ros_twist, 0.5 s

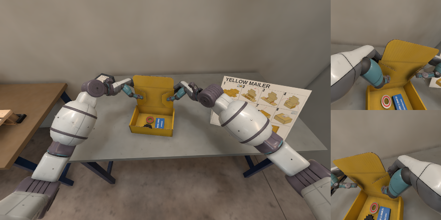R 711 14 979, 1 78 -63, 100 -2 -1, 11, tips 21 36 152, 29 68 153, 6 68 153. L 716 177 977, -3 -76 -64, -100 3 0, 12, tips 22 -39 151, 30 -71 151, 7 -71 153. Base. Head 3 49. Camera 159 5 1496, 65 4 -76, 6 -100 0

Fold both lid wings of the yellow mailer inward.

right_twist: {linear: {x: -0.007, y: -0.016, z: 0.000}, angular: {x: 0.00, y: 0.00, z: 0.05}}
right_gripper: {position: 0.044}
right_thumb: {thumb_x: 0.002, thumb_y: -0.029, thumb_z: 0.003}
right_index: {index_x: 0.000, index_y: 0.028, index_z: 0.003}
right_middle: {middle_x: 0.000, middle_y: 0.029, middle_z: 0.003}
left_twist: {linear: {x: -0.004, y: 0.017, z: 0.000}, angular: {x: 0.00, y: 0.00, z: -0.04}}
left_gripper: {position: 0.031}
left_thumb: {thumb_x: 0.000, thumb_y: 0.020, thumb_z: 0.001}
left_index: {index_x: 0.000, index_y: -0.024, index_z: 0.003}
left_middle: {middle_x: 0.000, middle_y: -0.023, middle_z: 0.000}
cmd_vel: {linear: {x: 0.000, y: 0.000}, angular: {z: 0.000}}
head: {pan: 0.00, tilt: 0.00}
